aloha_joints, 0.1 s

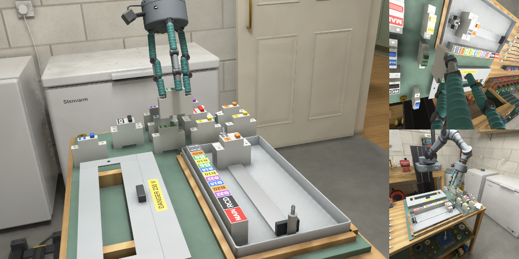R joints -12 -14 42 89 -46 74 -41, 589 89 185, 0 -42 -91, 87 -46 21, 53. Torso joints 872. Base. Camera 438 -702 428, 21 89 -40, 97 -25 -5
[-0.207, -0.243, 0.735, 1.550, -0.799, 1.296, -0.709, 0.41, 0.872, 0.000, 0.000, 0.000]

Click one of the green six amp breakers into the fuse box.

[-0.154, -0.199, 0.771, 1.476, -0.824, 1.292, -0.799, 0.33, 0.872, 0.000, 0.000, 0.000]
